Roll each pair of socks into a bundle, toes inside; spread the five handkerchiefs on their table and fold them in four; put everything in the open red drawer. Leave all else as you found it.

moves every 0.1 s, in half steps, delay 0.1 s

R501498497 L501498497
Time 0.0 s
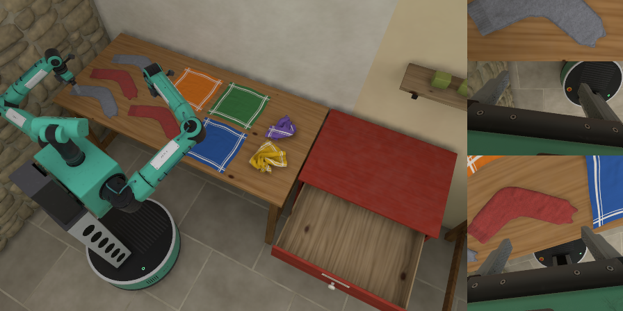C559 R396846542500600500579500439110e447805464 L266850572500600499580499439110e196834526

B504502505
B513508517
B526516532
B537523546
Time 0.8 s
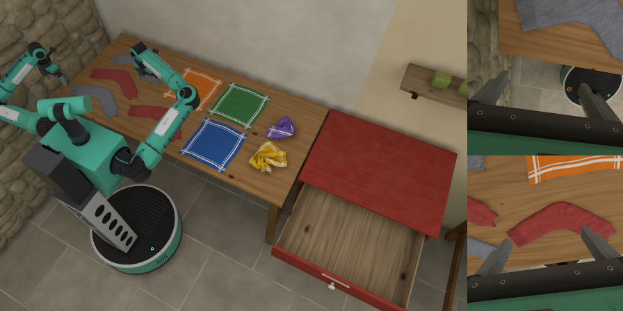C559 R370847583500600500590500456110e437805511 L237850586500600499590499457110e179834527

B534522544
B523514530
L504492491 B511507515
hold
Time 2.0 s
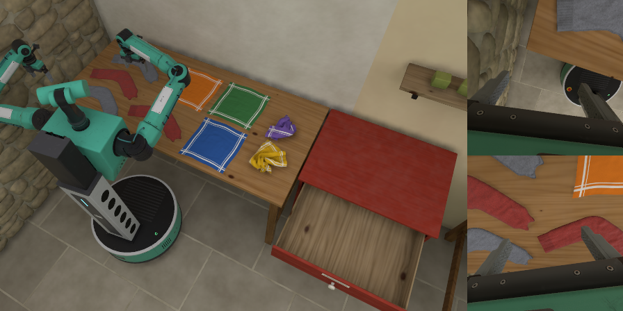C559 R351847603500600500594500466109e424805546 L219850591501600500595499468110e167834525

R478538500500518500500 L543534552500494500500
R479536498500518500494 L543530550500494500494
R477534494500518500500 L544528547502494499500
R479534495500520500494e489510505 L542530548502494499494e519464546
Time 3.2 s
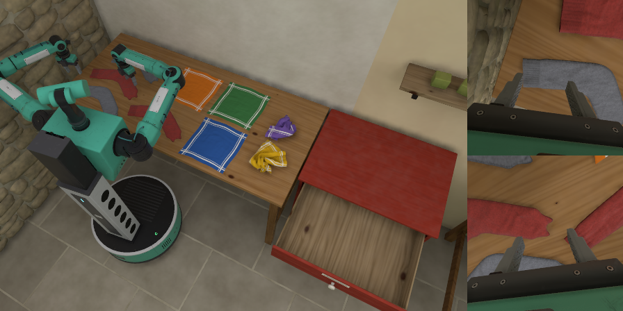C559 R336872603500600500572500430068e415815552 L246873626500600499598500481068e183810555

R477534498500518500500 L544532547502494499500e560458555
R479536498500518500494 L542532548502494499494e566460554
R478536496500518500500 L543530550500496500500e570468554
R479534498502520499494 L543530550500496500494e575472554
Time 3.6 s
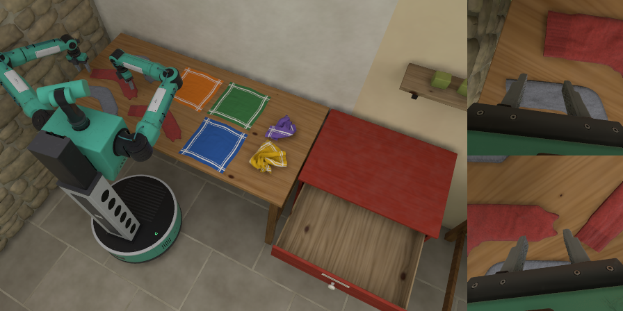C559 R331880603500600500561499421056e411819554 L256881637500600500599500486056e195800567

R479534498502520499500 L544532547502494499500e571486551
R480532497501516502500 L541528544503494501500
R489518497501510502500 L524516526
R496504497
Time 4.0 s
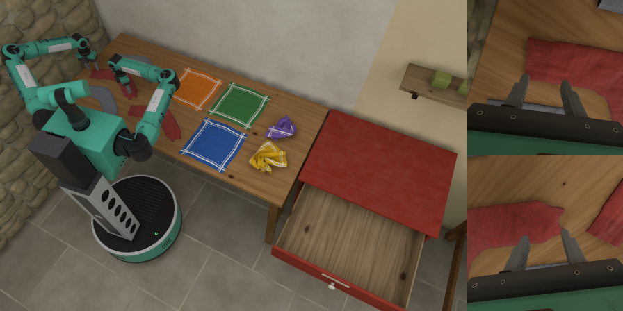C559 R327887603500600500550500414050e407823555 L264887647499600500599501489050e210797578

hold
hold
hold
L502498499
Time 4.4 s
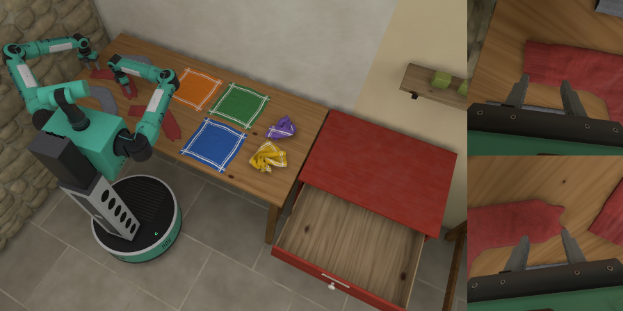C559 R326887603500600500550500413050e406823556 L264887648500600500599500489050e211797578

R503498496
R503496496 L501494497
hold
hold
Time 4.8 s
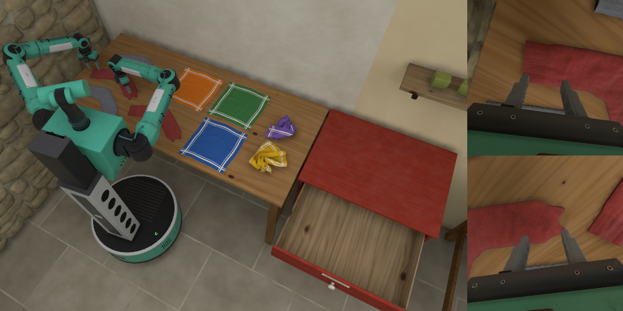C559 R326887603500600500550500413050e407823556 L264887648500600500599500489050e211797579

hold
R500510500 L502510499
R498520501 L501520502
R496524502 L502524504
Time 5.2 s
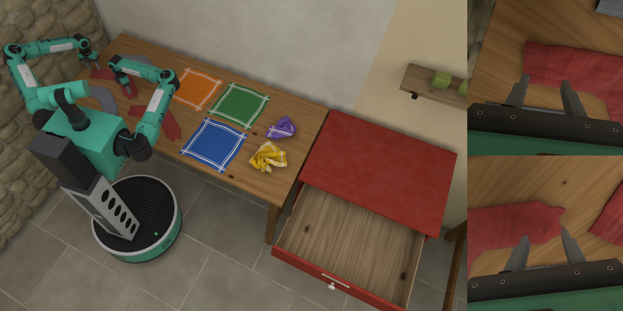C559 R326889603500600500550500413050e406824556 L265889648500600500599500489050e212797579

R497524504 L502524504
R497524504 L502524504
R496524502 L502522504
R496524502 L502522504
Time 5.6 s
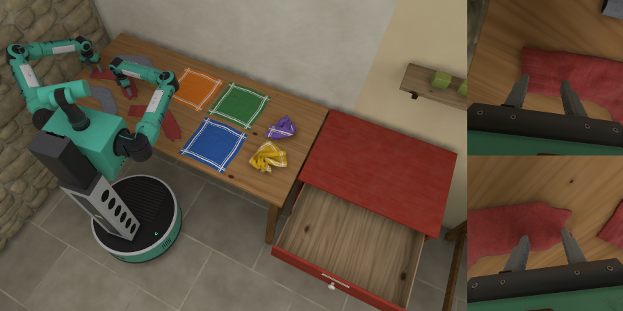C559 R326894604500600500550500413050e405827556 L265894649499600500599501489050e213800581

R497522504 L502522504e518508513
R498512501 L503512501e516500510
hold
hold
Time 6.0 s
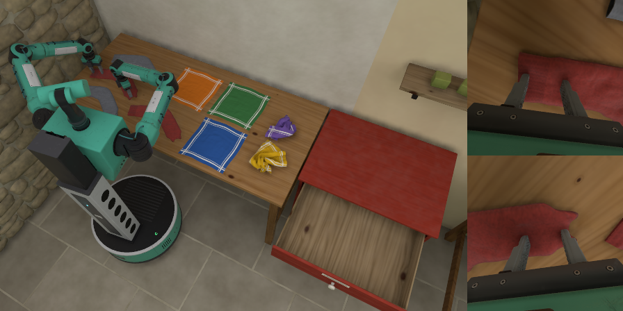C559 R325899605500600500550500413050e403830557 L265899650499600500599501489050e216801583

R501500497
hold
hold
R501504497 L501502497
R501508497 L501506497
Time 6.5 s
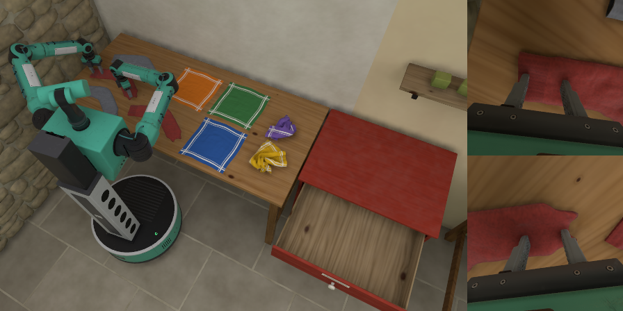C559 R325899605500600500550500413050e403830556 L265899650500600500599501489050e216801583

R501508497 L500504500500498500500
L500500500
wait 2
R501506497 L502500499
R501502497498500501490 L502500499500500500490
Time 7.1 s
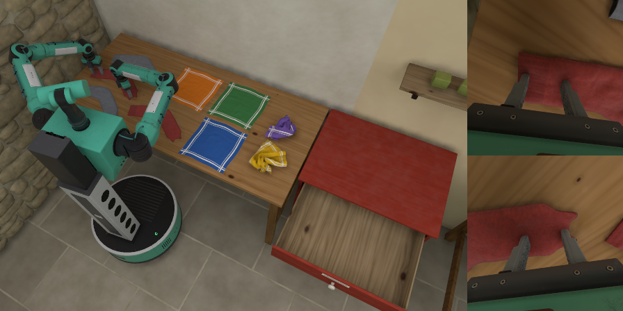C559 R325899605500600501550501413050e403830557 L265900650500600500599500490050e216801583

R500502500500500500490 L504500498500500500490
R499502503499500498494 L507500496500500500490
R497502504 L509500495500500500495
R496502506500500500490 L510500497500500500490
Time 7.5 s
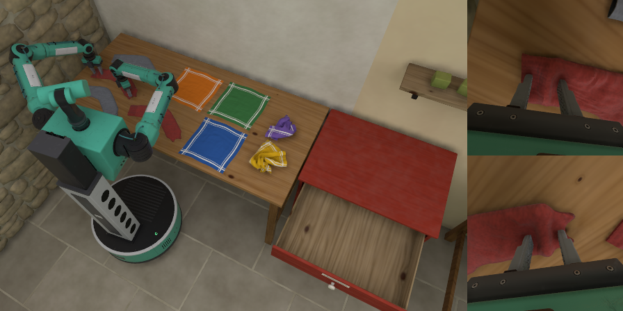C559 R324899606500600500550500413036e403830557 L265900650500600500599501490039e216801583

R498502505 L510500497
R498502505500500500494 L507500496500500500490
R498502505 L507500496500500500490
R498502505500500500493 L507500496500500500494
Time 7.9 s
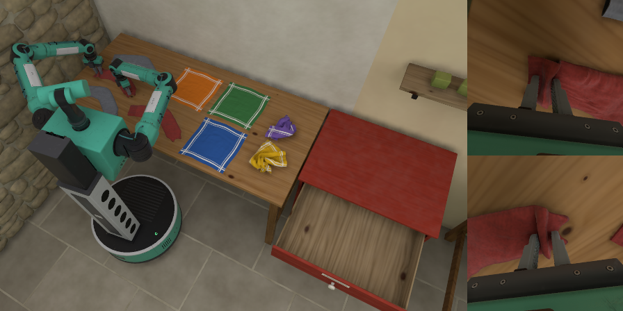C559 R324899607500600500550500413020e401830557 L267900650499600500599501490020e217801584

R496502506 L510500497
R498502505500500500495 L510500497500500500495
R497502504 L509500495
R497502504 L507500496
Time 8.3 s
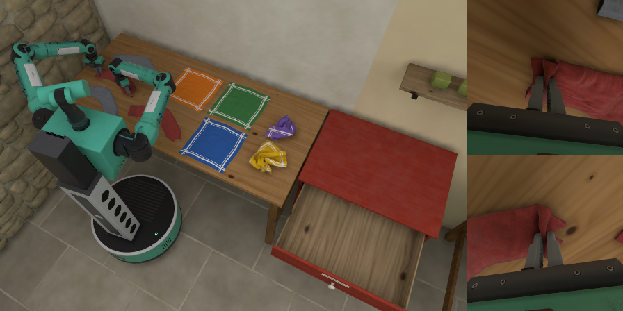C559 R323899609500600500550500413007e399830557 L269900650499600500599501490007e219801584

hold
hold
R500502500500500500497 L502500499500500500497
hold
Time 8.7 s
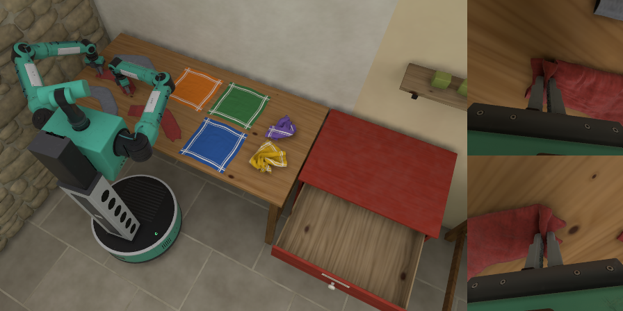C559 R322899609500600500550500413007e399830557 L270900650499600500599501490007e219801584

R502502499500500500503 L501500497500500500503
R502502499501500502495 L501500497502500499495
hold
L501500497500500500500
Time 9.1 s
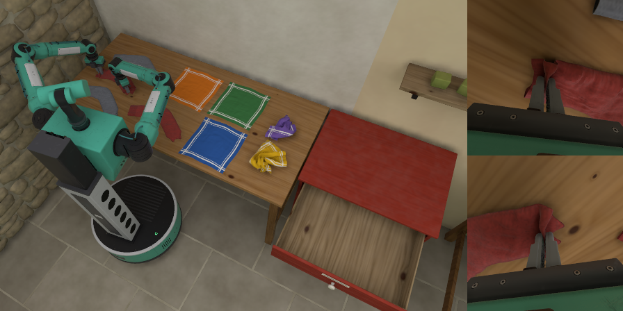C559 R322899609500600500550500413003e399830557 L270900650500600500599500490004e219801584

hold
hold
hold
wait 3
R504472498 L501468497
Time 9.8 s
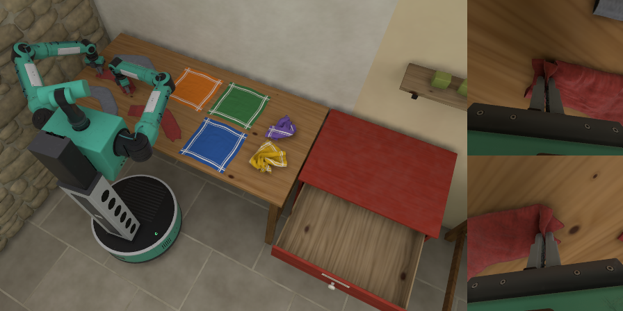C559 R322899609500600500550500413003e399831557 L270900650500600500599500490004e219801584

R504442498 L503438496
R506424495 L505422493
R509424491 L506424490
R509428491 L508428489
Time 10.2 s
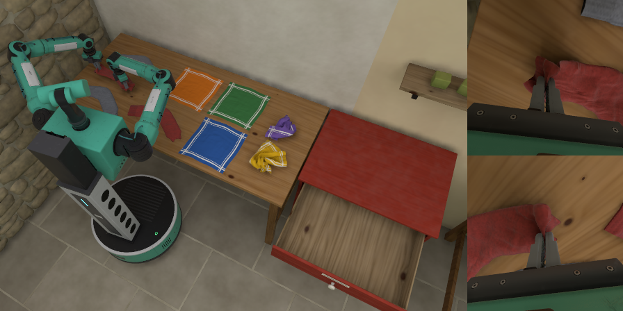C559 R323887609500600500550500413003e400825557 L270887649500600501599500490004e217796582

R511434490 L511434490
R513442491 L512442489
R514452488 L514452488
R513464486 L513464486
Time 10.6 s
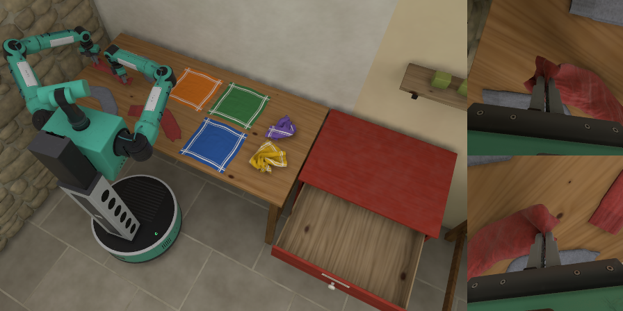C559 R325875607500600500550500413003e403818556 L272875648500600500599500490004e216790578

R514476488 L513476486
R518488486 L515486486
R519494484 L519492484
R522496482 L522496482
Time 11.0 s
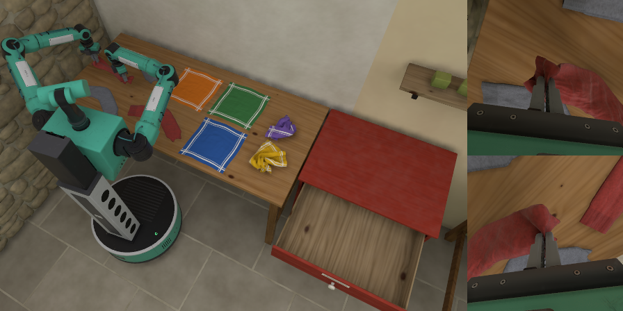C559 R328869605500600500550500413003e407815555 L276870645500600500599500490004e217787577

R525496478 L526496480
R527496475 L528496476
R532496475 L531496473
R536498473499500498500 L535496471
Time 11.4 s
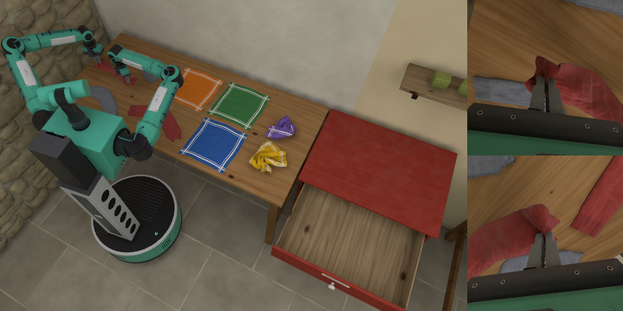C559 R334869600500600500550501413003e413814553 L281870641500600500599500490004e218786577

R538498469 L538496469
R544498467 L541498466
R544496464 L544498464
R548496462 L548496462
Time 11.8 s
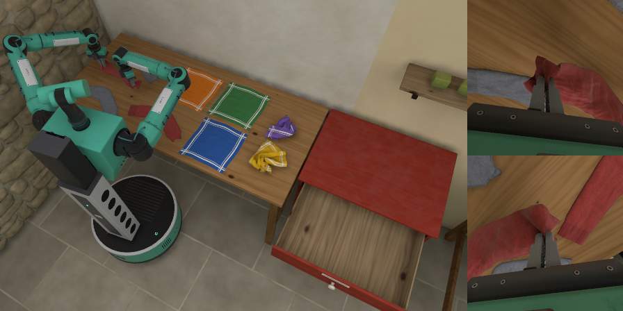C559 R343868594500600500550500413003e422814549 L290869634500600500599500490004e221783578

R552498460 L549496459
R553498459 L552496457e530494510
R556498456 L556496456e533496512
R560496454 L558498455e529508517
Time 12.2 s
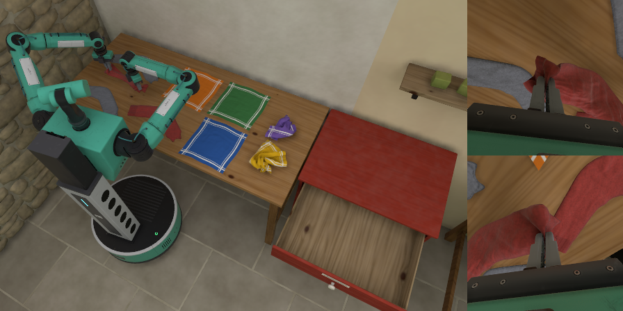C559 R352868587500600500550500413003e434814543 L300869627500600500599500490004e227780578

R561496453e560496454 L561496453500502500500e530512519
R564498449 L562498450e540502516
R566498448 L566496448500500500500e544500516
R569498447 L568498445e534526527
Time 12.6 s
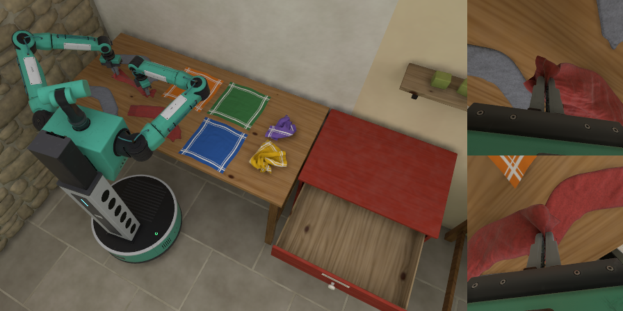C559 R365868577500600500550500413003e447813532 L313869617500600500599500489004e234780581

R571498446 L569498447e525562541
R573498445 L569498447e524594551
R569498447 L547498460e516582539
R544498467 L519498484e507542519
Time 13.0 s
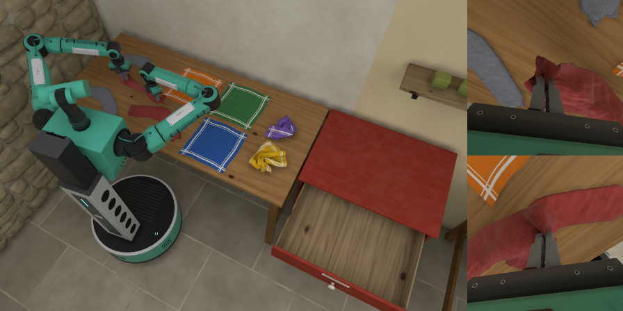C559 R383868564500600501550500413003e461814518 L330869604500600500599500489004e240791589

R513498486
hold
L497500499
L499500498502500499500
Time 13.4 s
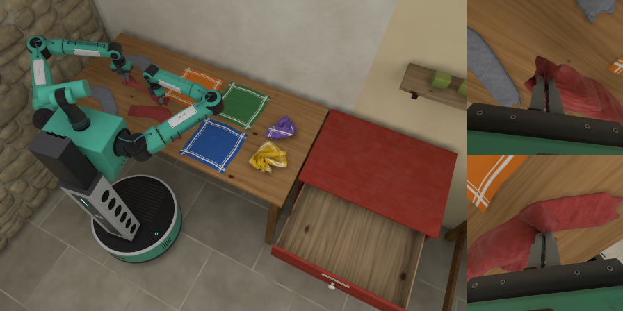C559 R387868561500600500550500413003e465814512 L331869604500600500599500490004e240796591

hold
hold
R496498497
hold
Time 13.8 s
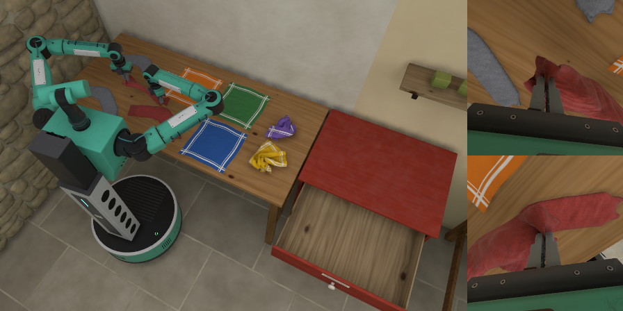C559 R387868561500600500550500413003e465814512 L331869604500600500599500489004e240796591

hold
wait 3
B499494500
B497480500
B494465500
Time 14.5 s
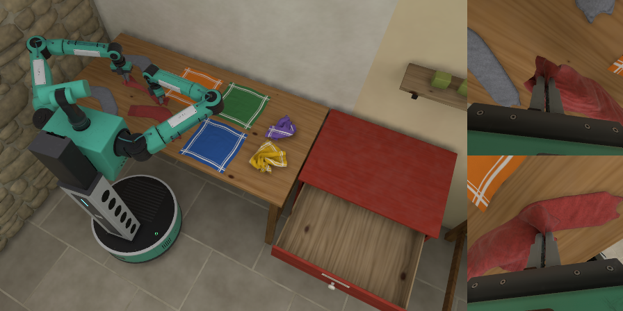C559 R387868561501600500550500413003e466814511 L332869604501600500599500489004e241796591

B492453500
B491448499
B491448500
B492455500
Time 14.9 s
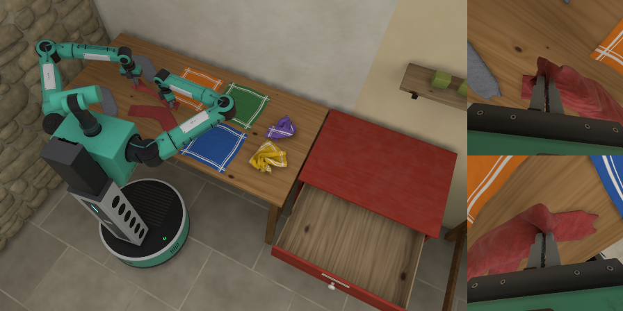C559 R402868553500600500550500413003e483814502 L346869596500600500599500489004e258796582

B494466500
B497482499
hold
hold
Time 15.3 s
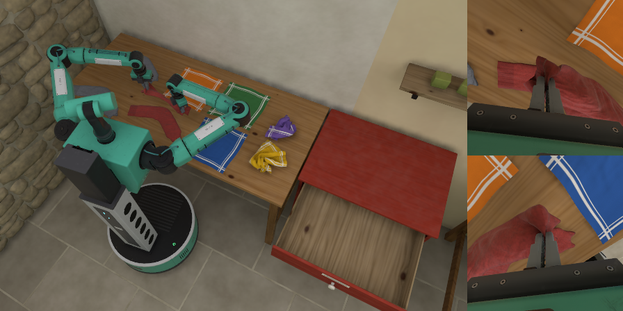C559 R418868544500600500550500413003e496814495 L363869587500600501599500489004e271796574

hold
hold
hold
hold
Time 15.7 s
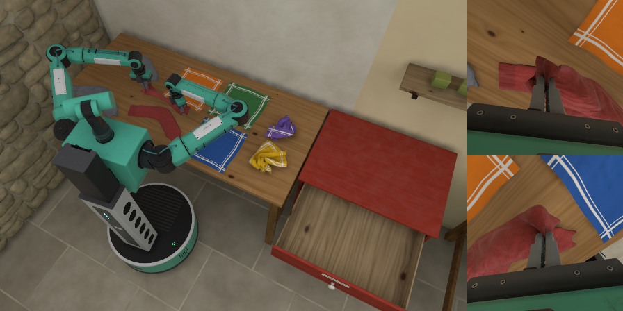C559 R417868544501600500550500413003e496814495 L362869587500600500599500489004e271796574

L497498499
L497498499
hold
hold
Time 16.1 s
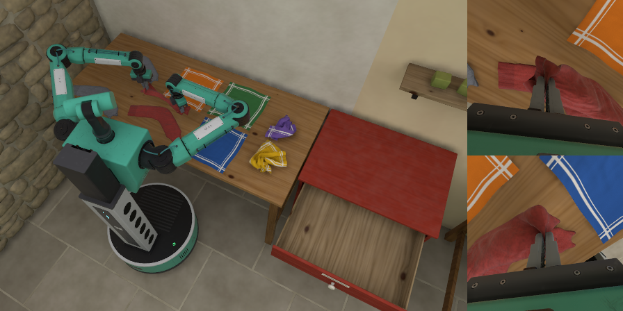C559 R418868544500600500550500413003e496814495 L362869587500600500599500489004e271796574

R487500514 L491500509e498490496
R474500529 L482500523e496484493
R469502532 L478502527e490490494
R472504528 L478504523
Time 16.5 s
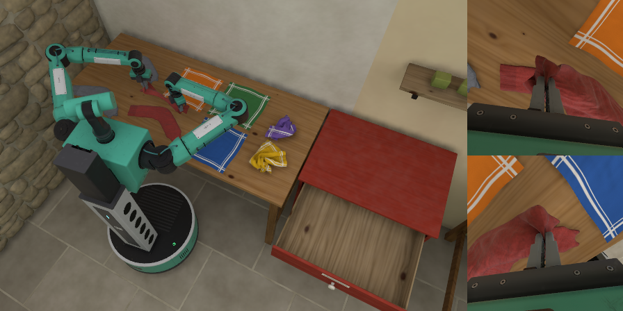C559 R416868546500600500550500413003e493814499 L361869588500600500599500489004e270794573

R475504522 L481506516
R479506515 L486506512e499498498
R485508510 L490508507e504488495
R491510505 L495510503500500500500e505490497
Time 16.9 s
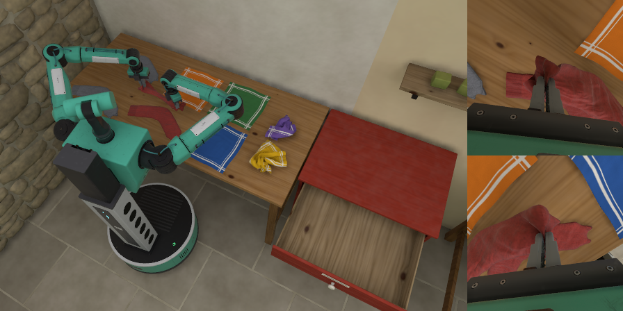C559 R410869553501600500550500413003e489814505 L357870593500600500599500489004e268794572

R495514498 L496516497e505500502
R495522496 L496522493
R495530491 L495530489
R494536485 L494536488
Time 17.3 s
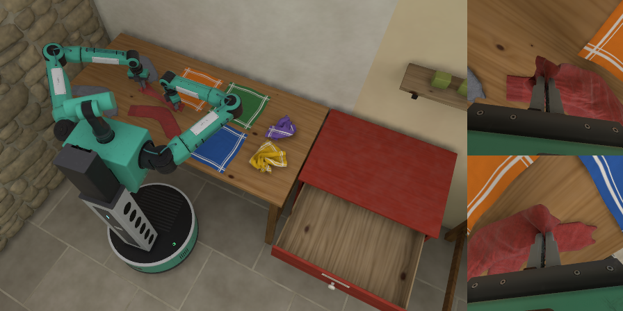C559 R408872554501600500550500413003e488816506 L355874594500600500599500489004e268792572

R494538483 L494538485
R492536484 L492536484
R490532480 L490532480
R488530477 L489530479
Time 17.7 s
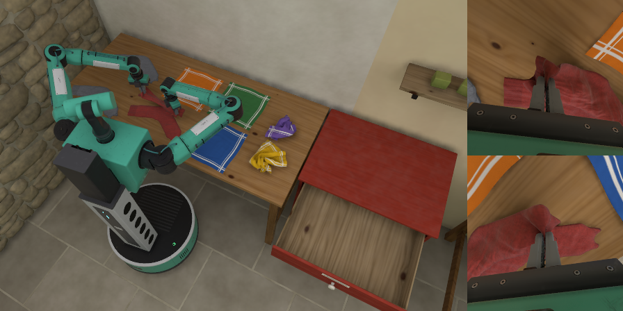C559 R407881551501600500550500413003e488821507 L354882592500600500599500489004e268795573

R489530474 L487528475
R488528472 L485528472e488518504
R485524472 L485524472e490516503
R485520470 L485520472
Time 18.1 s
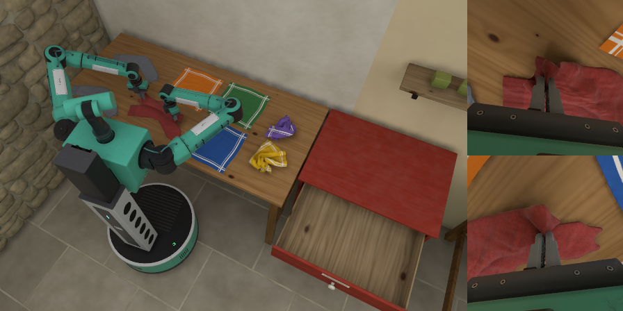C559 R404888546501600500550500413003e488824507 L352889587500600500599500489004e266798573

R485518472 L486518473
R487516475 L488516472
R487514475e496508505 L487514475
R487514475e497504504 L487514475e496504500
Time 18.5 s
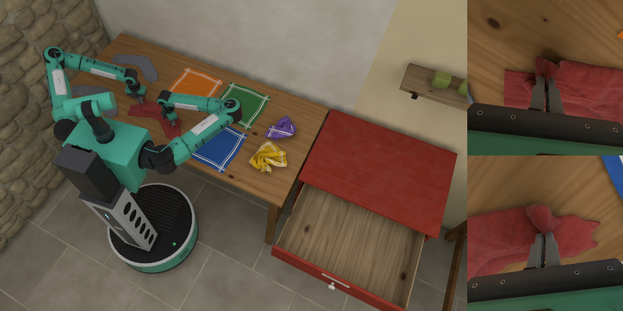C559 R401893540501600500550500413003e487827508 L348894580500600500599500489004e265799573

R487512475 L488512477
R490510476 L490508476
R490510476498500501500 L487510475
R491504478 L489504479
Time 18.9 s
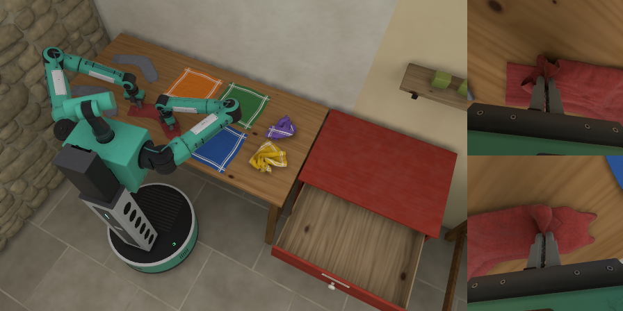C559 R398896535501600500550500413003e486828509 L346897575500600500599500489004e263799573

R493500486 L493502486
hold
hold
hold
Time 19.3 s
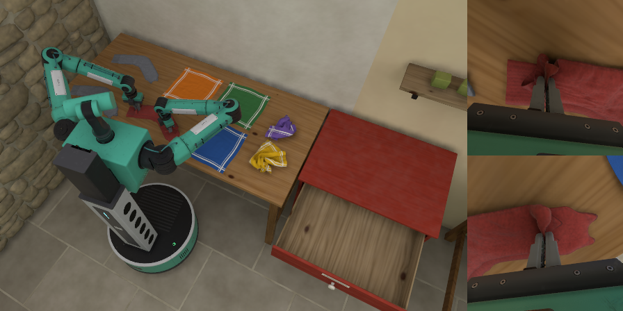C559 R397897532500600500550500413003e486829510 L344898573500600500599500489004e262799573

R495500491 L497498490
R493502486 L494500483
R491502482 L493500481
R490502485500500500510 L494500483500500500510
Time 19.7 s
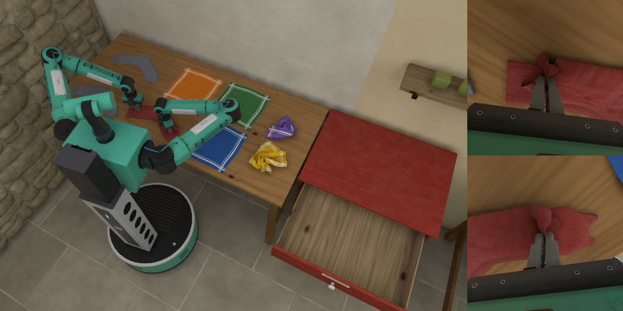C559 R396897531500600500550500413003e485829510 L344898572500600500599500489004e262799572

R493500490500500500506 L496500488500500500505
R497500495500500500506 L499500494500500500505
R504498494 L496498497
R506498490500500500512 L491498500500500500521
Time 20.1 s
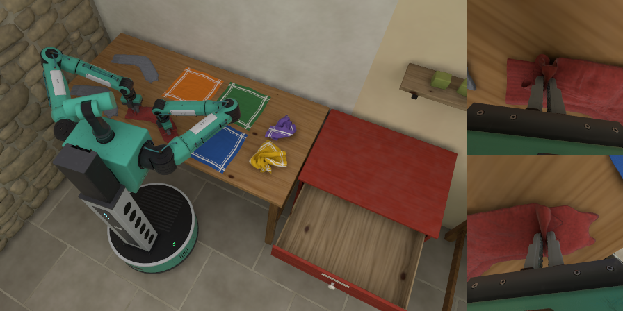C559 R395898529500600500550500413017e485830511 L343899569500600500599500489009e261799572

R505498488 L488498499
R505500488502500499511 L488498499500500500510
R505500488 L489498501
R507498487500500500510 L489500501500500500511e494494496
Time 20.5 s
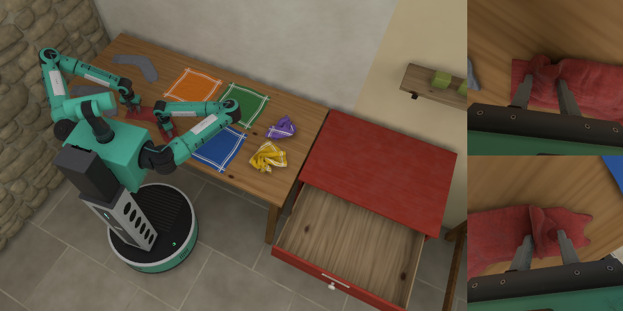C559 R396898527500600500550500413038e486830510 L341899569500600500599500489039e259799571

R507498487 L488500499e495492496
R505498488 L488498499
R503498492
R501496497500500500505 L496496497500500500504
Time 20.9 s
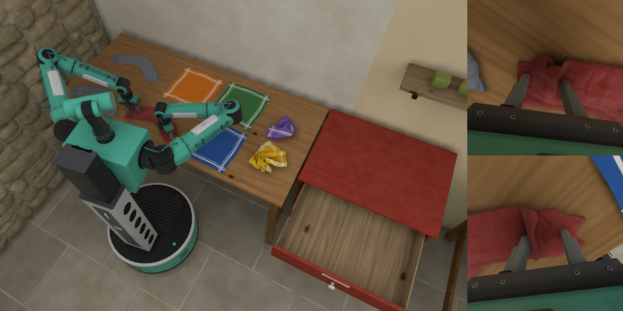C559 R397898525500600500550500413050e487830508 L338899569500600500599500489051e257798570

R501484497 L497480499
R499468498 L497462499500500500503
R499460498 L497452499
R499460498500500500505 L496452500
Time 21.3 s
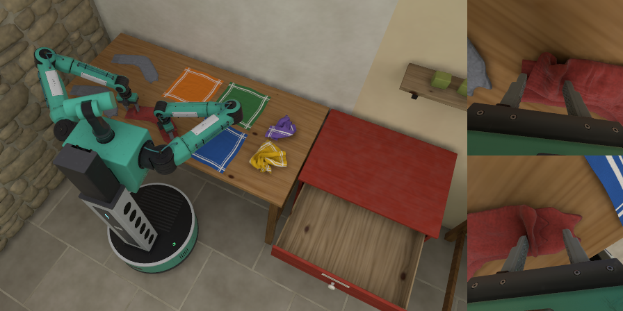C559 R397895525500600500550500413055e488828508 L337896570500600500599500489058e255796568

R499462498e501472497 L496454500
R502464499 L497458499
R502478499 L497472499
R501492497 L499490498500500500503
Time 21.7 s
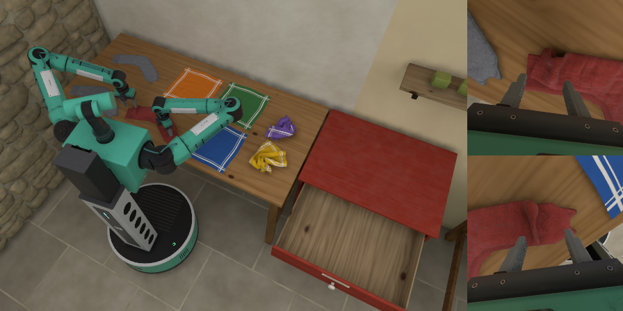C559 R397886525500600500550500413060e488822507 L337885570501600500599499489058e252791565

hold
hold
L501498497
hold
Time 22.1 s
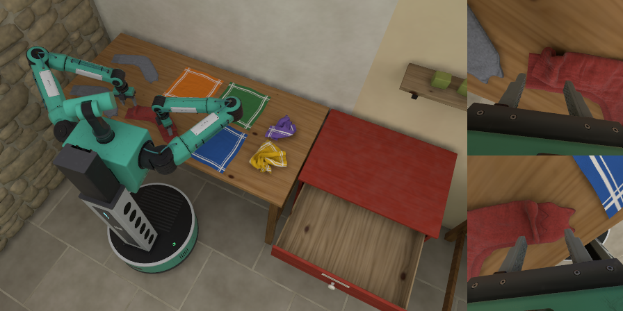C559 R397885524500600500550500413060e488822507 L337884570501600500599499489061e251791564

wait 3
L499496498
R499500498e500498500 L499492498e502500504
Re500496500 L501488497e503494505
Re500496500 L501486497e505488504
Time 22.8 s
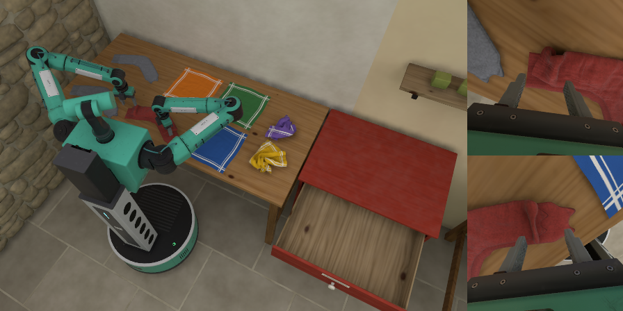C559 R397885524500600500550500413060e488821507 L337883570501600500599499489061e251790564

Re500496500 L499482498e504486503
Re500494500 L499478498e504482503
Re500494500 L499476498e504478503
Re500492500 L499474498e504476503
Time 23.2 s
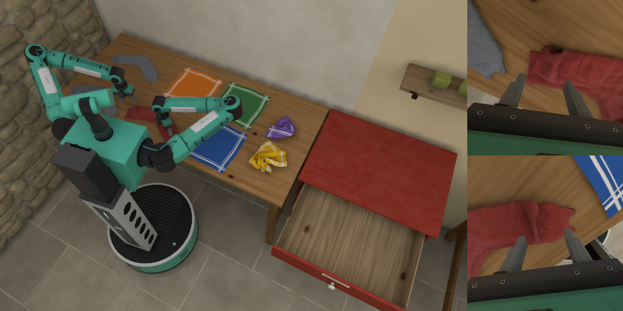C559 R397885525500600500550500413060e488820508 L337879570501600500599499489061e251787565

Re500490500 L501470497e504474503
Re500490500 L501466497e504472503
Re500488500 L499466498e504468503
Re500486500 L499464498e504466503
